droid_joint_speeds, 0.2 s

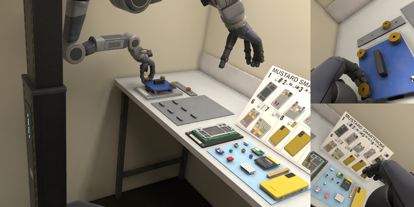R joints -6 102 87 118 -68 -100 -110, 355 -416 381, 0 0 -100, 100 0 0, 96, tips 15 -12 123, 21 106 124, 4 106 125, -13 107 122, -28 104 102. L joints -6 -2 14 92 -5 -53 9, 460 264 60, -1 -1 -100, -96 -26 1, 29, tips 15 -25 125, 23 -68 125, 7 -69 125, -10 -42 62, -21 -39 58. Torso joints 751. Base. Camera -397 -1120 679, 51 75 -42, 85 -51 10

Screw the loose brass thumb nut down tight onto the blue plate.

[0.00, 0.00, 0.00, 0.00, 0.00, 0.00, 0.00, 0.00, 0.000, 0.000, 0.000, 0.000, 0.000, 0.000, 0.000, 0.000, 0.000, 0.000, 0.000, 0.000, 0.000, 0.000, 0.000, -0.22, 0.15, -0.34, -0.13, -1.31, -0.56, 2.32, 0.70, 0.000, 0.000, 0.000, 0.000, 0.000, 0.000, 0.000, 0.000, 0.000, 0.000, 0.000, 0.005, 0.000, 0.000, 0.000, 0.000, 0.000, 0.000, 0.00]
